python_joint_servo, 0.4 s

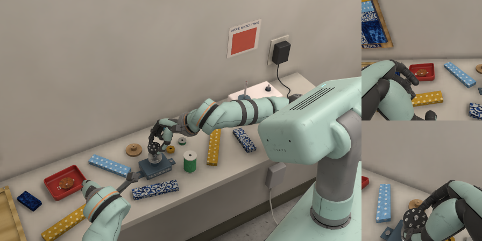R joints 61 46 -45 114 62 -91 127, 559 -71 94, 18 53 -83, 94 -33 0, 20, tips 13 16 104, 12 60 105, 5 37 56. L joints 44 49 -18 127 77 -100 112, 505 142 133, 13 -56 -82, -98 -22 0, 31, tips 13 -10 91, 13 -69 91, 5 -36 62. Torso joints 224. Camera -55 514 974, 49 -55 -68, -75 -66 0
right.servo_j([1.072, 0.807, -0.783, 1.988, 1.089, -1.584, 2.219])
right.gripper.move(0.020)
right.move_thumb(0.013, 0.016, 0.104)
right.move_index(0.012, 0.060, 0.105)
right.move_middle(0.005, 0.037, 0.056)
left.servo_j([0.772, 0.851, -0.312, 2.214, 1.346, -1.752, 1.946])
left.gripper.move(0.031)
left.move_thumb(0.013, -0.010, 0.091)
left.move_index(0.013, -0.069, 0.091)
left.move_middle(0.005, -0.036, 0.062)
torso.move(0.224)

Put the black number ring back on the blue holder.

right.servo_j([1.057, 0.804, -0.788, 1.988, 1.068, -1.572, 2.215])
right.gripper.move(0.005)
right.move_thumb(0.014, 0.021, 0.103)
right.move_index(0.013, 0.056, 0.105)
left.move_thumb(0.012, -0.010, 0.091)
left.move_index(0.013, -0.070, 0.091)
left.move_middle(0.005, -0.037, 0.062)
